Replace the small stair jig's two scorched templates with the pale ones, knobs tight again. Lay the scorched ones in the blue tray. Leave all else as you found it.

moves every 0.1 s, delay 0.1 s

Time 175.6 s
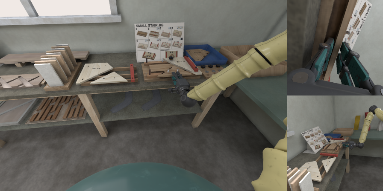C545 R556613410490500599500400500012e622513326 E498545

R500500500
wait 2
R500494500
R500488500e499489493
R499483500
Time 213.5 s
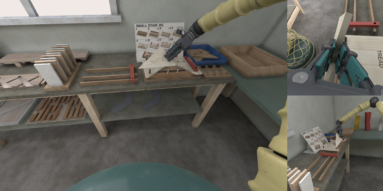C545 R536581414427562471495538592012e595491324 E498545

R450499496483502497500
R450499496482502496500
R450499496482502496500
R450499497482502497500
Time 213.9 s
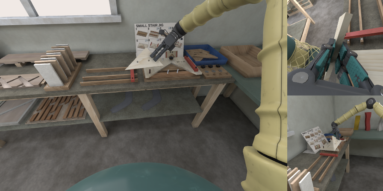C545 R514581413430557457501561579012e577494332 E498545

R451499497482502497500
R450500497482502497500
R450502497483503496500
R451504497484503496500
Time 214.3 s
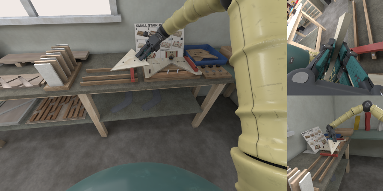C545 R493581412431547444507580560012e562500339 E498545

R452507497485502497500
R452513497485502498500
R452518497486502498500
R453521497488502498500
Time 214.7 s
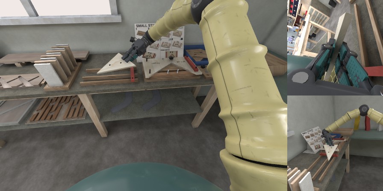C545 R472585411432537437513591540012e548509345 E498545

R455523498489502498500
R458524499490502498500
R464521499492502499500
R471517498494501499500
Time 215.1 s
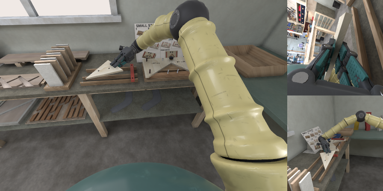C545 R453595411432529432517596524012e536523351 E498545

R480511499496501499500
R487507500497501500500
R494503499
R498501499
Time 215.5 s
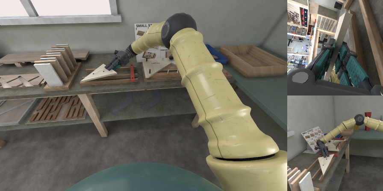C545 R445600410432525431518597518012e531531353 E498545

hold
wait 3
R501500500
hold
hold
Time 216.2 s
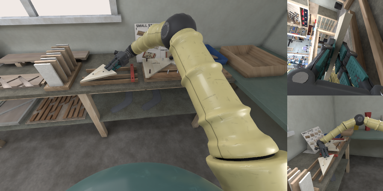C545 R445600410432525431518597518012e530531353 E498545

hold
R500506501
R501513502499500501500
R501516502
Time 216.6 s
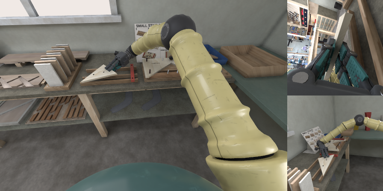C545 R445602411432525431518597518012e530532354 E498545

R501513501500501500514
R500506500503500497505
R500503499505500495512
R499502500509500492500
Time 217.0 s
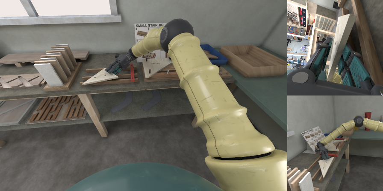C545 R445607411432528432520596520022e530535355 E498545

R500502500512500489510
R500501500513500487500
R500502500514500486500
R500501500514500486500
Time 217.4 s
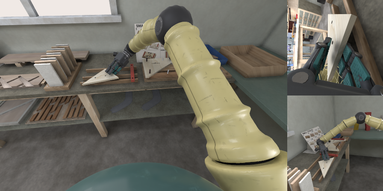C545 R445608411438549439535587535028e525526350 E498545

R500500499514500486504
R500501500514500487500e481475480
R500501501513500488500e489479484
R501501501510500489500e497484489
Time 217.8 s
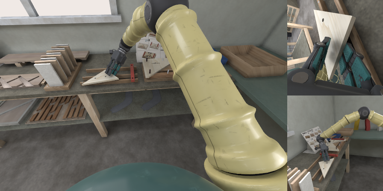C545 R445609411450572451551570551032e516514342 E498545

R501500501508500491500e500488492
R501500501507500494500
R500500501505500496503
R500500501504500496503
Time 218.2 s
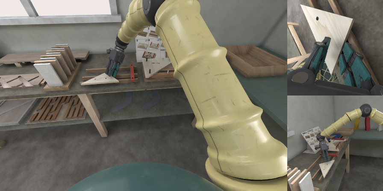C545 R446609412459582460558557558032e514509338 E498545

R501501501503499496496
R501500500503500497500e499496497
R501500501503500497500
Re503498500
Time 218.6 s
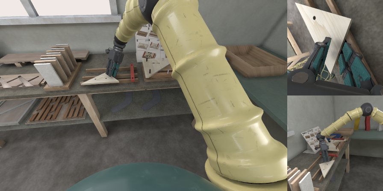C545 R446610412464586464561551561030e512507336 E498545

hold
hold
hold
R502490502
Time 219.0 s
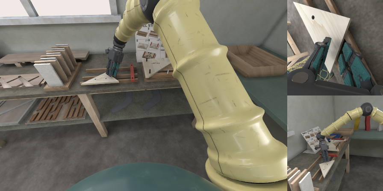C545 R446610412465587465561550561030e513507336 E498545

R505481504
R506476504501500500500
R504479503504499500500
R501485497509497501500
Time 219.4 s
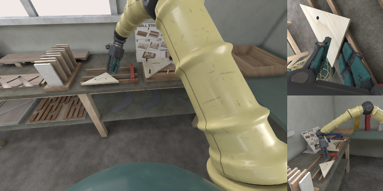C545 R448602414465587466561549562030e514504334 E498545

R499492490513496501500
R497495486516495501500e508469477
R495497485518495501500e512469477
R495497485519494501500e507469474
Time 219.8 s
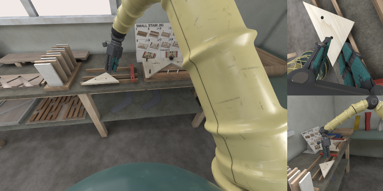C545 R448599410465592482556536575030e516493326 E498545

R495497484519494501500e501471471
R494497484519494501500e500474471
R495498484518495501500
R496497484518495501500
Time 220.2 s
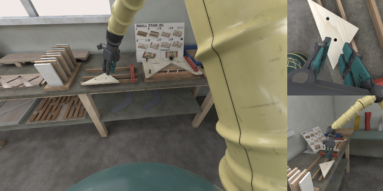C545 R445599403465593506549513586030e517481315 E498545

R495497484518494501500
R495497484518494501500
R495498485518495501500
R495499485519495500500
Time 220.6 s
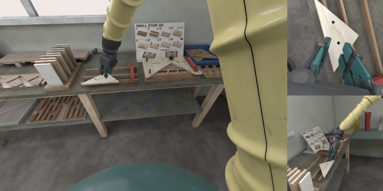C545 R443598396463588528542489590030e518472304 E498545

R495500486518496500500
R497500491512497500500
hold
R500500501501500500500
